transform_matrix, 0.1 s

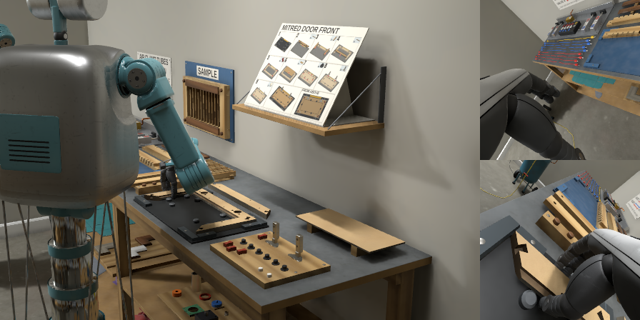R 396 -167 8, 7 4 -100, 72 69 8, 39, tips 14 18 124, 21 71 125, 3 72 125. L 386 375 342, 0 0 -100, -95 -32 0, 96, tips 15 12 123, 21 -106 124, 4 -106 125. Base. Camera -1521 -893 656, 94 23 -25, 24 -97 0
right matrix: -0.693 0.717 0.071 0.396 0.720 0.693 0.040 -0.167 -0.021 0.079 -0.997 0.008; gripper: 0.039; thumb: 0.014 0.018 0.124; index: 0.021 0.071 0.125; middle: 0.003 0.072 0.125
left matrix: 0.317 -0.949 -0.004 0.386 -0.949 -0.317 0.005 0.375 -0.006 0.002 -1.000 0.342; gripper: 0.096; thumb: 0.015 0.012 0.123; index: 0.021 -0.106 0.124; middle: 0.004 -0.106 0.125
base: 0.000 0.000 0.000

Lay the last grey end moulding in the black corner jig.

right matrix: -0.693 0.718 0.071 0.396 0.721 0.692 0.040 -0.167 -0.021 0.078 -0.997 0.008; gripper: 0.024; thumb: 0.018 0.055 0.112; index: 0.020 0.049 0.118; middle: 0.004 0.060 0.122
left matrix: 0.311 -0.950 -0.003 0.387 -0.950 -0.311 0.005 0.373 -0.006 0.001 -1.000 0.327
